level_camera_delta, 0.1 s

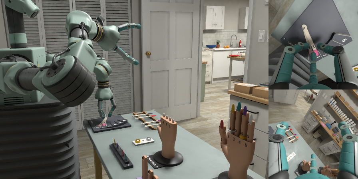R -23 23 915, 65 29 71, 76 -13 -64, 142, tips 0 -82 147, 71 41 147, -71 41 147. L -164 385 1152, 0 100 0, 98 0 18, 26, tips 0 21 146, 18 -11 147, -18 -10 146. Base. Camera 1201, -1 21 98, 100 3 0

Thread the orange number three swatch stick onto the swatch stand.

R500500500500500500500 L540492491500464500501t500499500i500500500m500500500 B500500500
